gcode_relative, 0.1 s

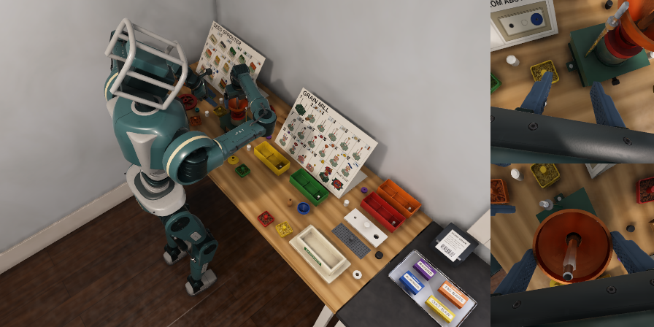R 483 105 188, 5 19 -98, 96 -26 0, 99. L 431 226 146, 49 -29 -82, -50 -87 0, 53. Base. Camera -276 -902 1371, 38 48 -79, 78 -63 0

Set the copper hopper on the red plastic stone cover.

T1 G91 G1 X-0.6 Y0.3 Z-2.3 A0.0 B0.0 C0.0 S89.5
